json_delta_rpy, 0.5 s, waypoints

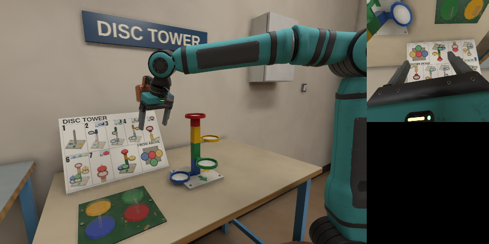R 414 532 245, 33 14 -93, -41 91 -1, 94. Camera -235 631 369, 93 -31 -18, -32 -95 -2

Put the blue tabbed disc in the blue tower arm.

{"arm": {"position": {"x": -159.1, "y": 133.7, "z": -90.5}, "rotation": {"roll": 0.3, "pitch": -0.6, "yaw": -10.9}}}
